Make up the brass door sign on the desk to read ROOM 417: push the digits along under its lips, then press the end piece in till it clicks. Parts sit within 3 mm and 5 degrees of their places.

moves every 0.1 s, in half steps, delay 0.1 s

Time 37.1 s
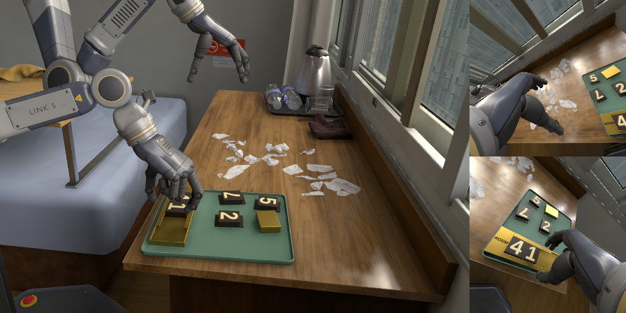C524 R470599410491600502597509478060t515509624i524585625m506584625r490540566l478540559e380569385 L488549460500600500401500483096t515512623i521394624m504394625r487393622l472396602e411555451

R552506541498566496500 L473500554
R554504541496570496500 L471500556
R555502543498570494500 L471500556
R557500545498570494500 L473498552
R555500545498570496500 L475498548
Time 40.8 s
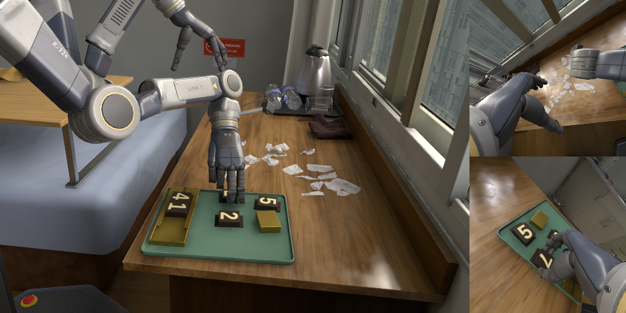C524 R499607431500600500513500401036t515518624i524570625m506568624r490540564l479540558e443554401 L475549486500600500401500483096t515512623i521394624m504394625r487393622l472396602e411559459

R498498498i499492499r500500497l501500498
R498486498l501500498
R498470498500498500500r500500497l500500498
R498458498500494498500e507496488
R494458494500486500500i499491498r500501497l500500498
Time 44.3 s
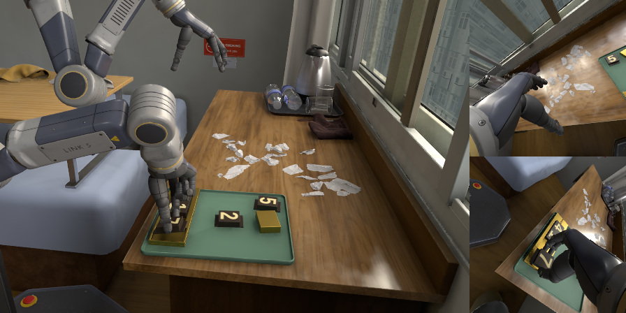C524 R470601397511598483497517599036t515518624i524570626m506569625r490543556l478542551e398571379 L475549486500600500401500483096t515512623i521394624m504394625r487393622l472396602e412559459

R498498502
hold
R496504500500504500500
R496510496500506502500
R498510498
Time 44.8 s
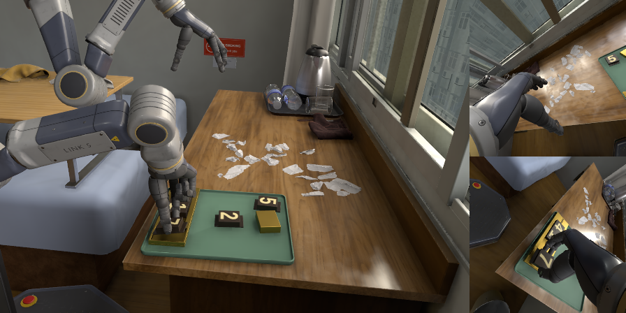C524 R470602397510598483499518598036t515518624i524570626m506569625r490543556l478542551e398571379 L475549486500600500401500483096t515512623i521394624m504394625r487393622l472396602e412559459

R498508500500502500500
R494504504
R492502504502500500500
R496502500510500505500
R500506496517500511500
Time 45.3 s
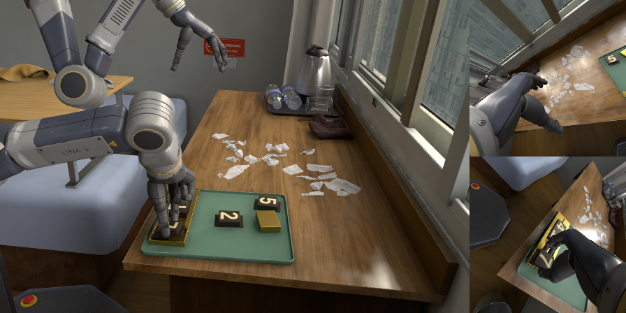C524 R469604397509598484500516599036t515518624i524570626m506569625r490543556l478542551e396571380 L475549486500600500401500483096t515512623i521394624m504394625r487393622l472396602e412559459

R504506492521500513500t503515497
R504506492519500513500e522496469
R502502496510500507500e513496475
hold
hold
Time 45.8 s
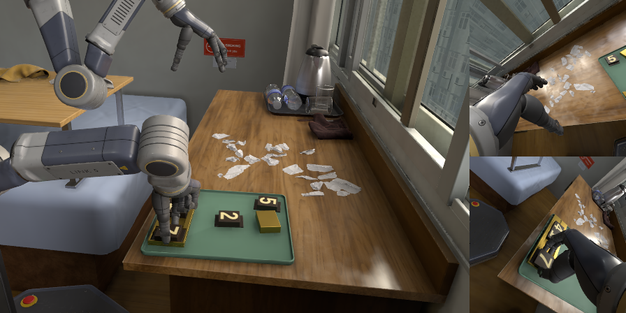C524 R469605396499600498499502600036t516518624i524570626m506569625r490543556l478542551e401571374 L475549486500600500401500483096t515512623i521394624m504394625r487393622l472396602e411558459

hold
R498500500
Rt501508499i500495499m500497500
Rt499500500i500499500m500499500
Rt500498500i500502500m500502500
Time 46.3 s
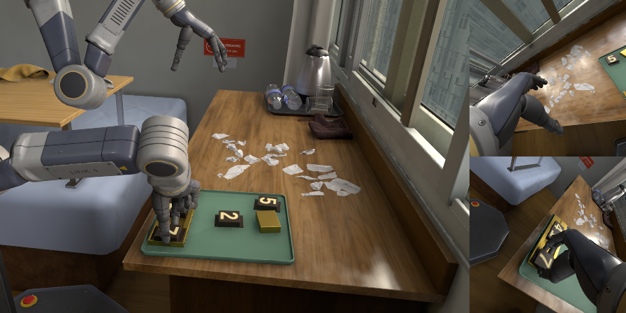C524 R469606396499600498499502600036t516518624i524570626m507569625r490543556l478542551e401570374 L475549486500600500401500483096t515512623i521394624m504394625r487393622l472396602e411558459

Rt500497500i500503500m500503500
Rt500497500i500504500m500504500
Rt500495500i500508500m500508500r500499502l500499501
Rt500498500r500497503l501498505
Rt500501500r500498506l500499504
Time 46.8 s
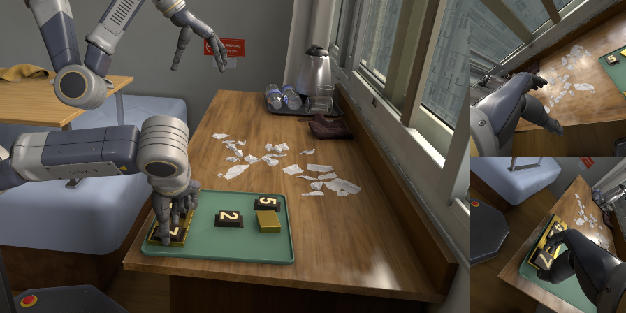C524 R469606396499600498499502600048t515513624i524577626m507575625r490542557l478541551e401571374 L475549486500600500401500483096t515512623i521394624m504394625r487393622l472396602e411558459

Rt500502500m500502500r500499504l501498504
Rl501499505
R498498500504502500500i500499500r500500502
R500494500508506500500r500500502
R500492502514510499500r500500502
